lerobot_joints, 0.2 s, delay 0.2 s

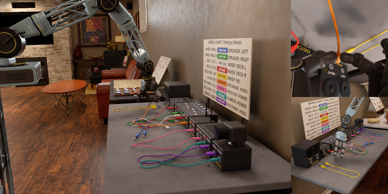R joints 2 62 23 89 -11 12 -109, 845 264 81, 28 34 -90, -60 79 11, 4, tips 0 -17 158, 30 96 176, 0 11 161, -30 101 174. Torso joints 643. Camera 285 -1398 469, 29 94 -20, 95 -30 -3
{"j1.pos": 2.3, "j2.pos": 62.0, "j3.pos": 23.2, "j4.pos": 89.5, "j5.pos": -11.4, "j6.pos": 11.5, "j7.pos": -109.5, "grip.pos": 3, "thumb_x.pos": 0.0, "thumb_y.pos": -16.6, "thumb_z.pos": 158.5, "index_x.pos": 30.3, "index_y.pos": 96.5, "index_z.pos": 175.5, "middle_x.pos": 0.0, "middle_y.pos": 10.7, "middle_z.pos": 160.5, "ring_x.pos": -30.3, "ring_y.pos": 100.7, "ring_z.pos": 173.8, "t1.pos": 642.6}

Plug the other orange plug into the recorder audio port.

{"j1.pos": 7.4, "j2.pos": 55.1, "j3.pos": 25.0, "j4.pos": 101.7, "j5.pos": -12.4, "j6.pos": 7.6, "j7.pos": -109.7, "grip.pos": 0, "thumb_x.pos": 0.0, "thumb_y.pos": -4.1, "thumb_z.pos": 151.0, "index_x.pos": 30.3, "index_y.pos": 94.9, "index_z.pos": 176.4, "middle_x.pos": 0.0, "middle_y.pos": -8.8, "middle_z.pos": 148.5, "ring_x.pos": -30.3, "ring_y.pos": 95.7, "ring_z.pos": 176.2, "t1.pos": 642.6}
